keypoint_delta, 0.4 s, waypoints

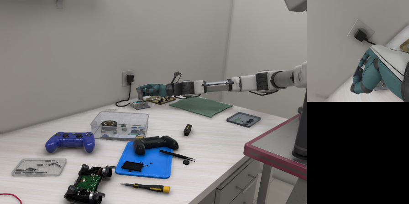R -56 337 1243, -80 4 -60, -59 15 79, 18, tips 17 24 107, 17 69 108, 6 45 63, -10 43 56. Camera 427, 1 30 95, 100 -4 0

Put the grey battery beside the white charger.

R500511486489496514506489492t500505497i501493497m500499500r500500500
